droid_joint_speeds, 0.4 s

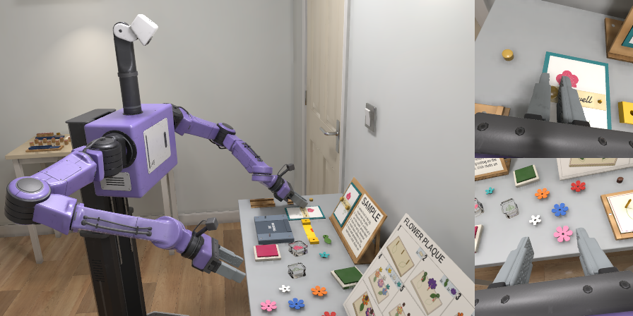R joints 86 102 70 125 46 19 24, 491 -376 122, 78 24 -57, 30 -95 0, 60. L joints 52 50 101 102 -11 78 64, 607 252 29, 74 21 -64, 28 -96 0, 15. Torso joints 758. Base. Camera 736 -1295 750, -23 92 -32, 97 23 -5

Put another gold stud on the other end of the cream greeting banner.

[0.00, 0.00, 0.00, 0.00, 0.00, 0.00, 0.00, 0.36, 0.02, 0.04, 0.00, 0.08, 0.00, 0.05, -0.02, 0.66, 0.000, 0.000, 0.000, 0.000]
